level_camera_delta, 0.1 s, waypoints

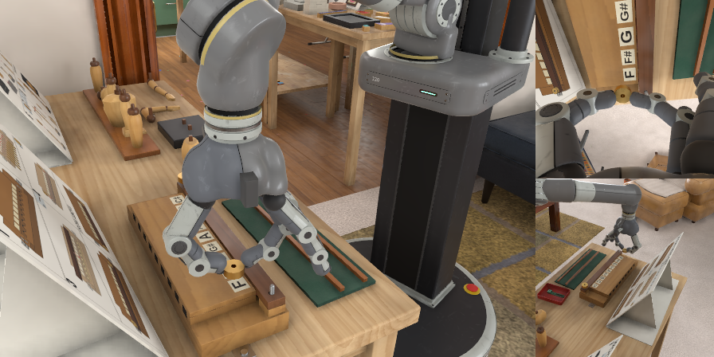R -34 379 475, 0 100 0, 94 0 33, 18, tips 0 -24 158, 30 105 171, 0 17 161, -30 102 173. Camera 476, 1 48 88, 100 -1 0

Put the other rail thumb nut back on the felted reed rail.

R543506499500500500486t500507497i500491504m500489494r500493503
